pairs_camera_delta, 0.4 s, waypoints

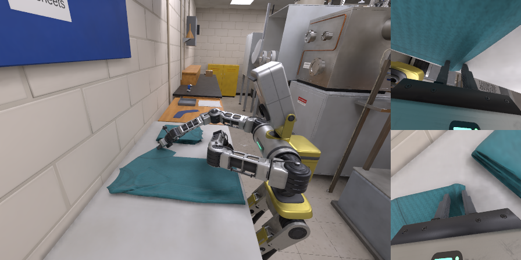R -251 122 1266, -59 49 65, 58 -31 75, 29. L 229 199 1137, 43 79 44, -19 -40 90, 28. Base. Camera 1501, 4 -91 -41

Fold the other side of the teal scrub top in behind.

R: position x=-3 y=+5 z=-3 rotation rx=-0.2 ry=+0.1 rz=-0.3 grip=-13 | L: position x=+1 y=+5 z=-5 grip=-12 | base forward=+0 left=+0 turn_left=+0.0
